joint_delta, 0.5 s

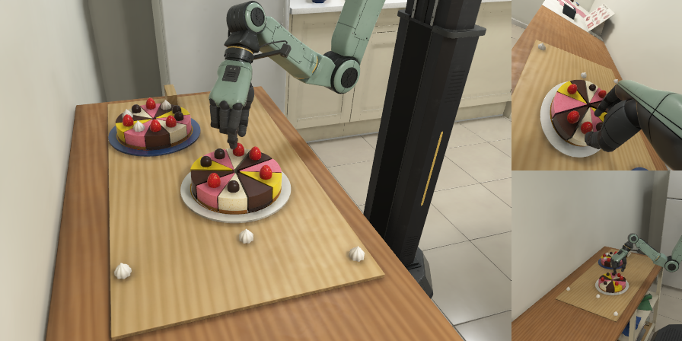R joints -15 13 115 23 -97 -31, 538 221 106, 0 0 -100, 56 83 0, 23, tips 20 27 149, 20 85 150, 8 52 88, -14 49 79. Torso joints 692. Base. Camera 753 1066 579, -25 -80 -55, -96 29 1

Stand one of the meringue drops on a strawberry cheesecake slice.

R500500500500500500557t500461498i500540498m500501501r500500501 B500500500
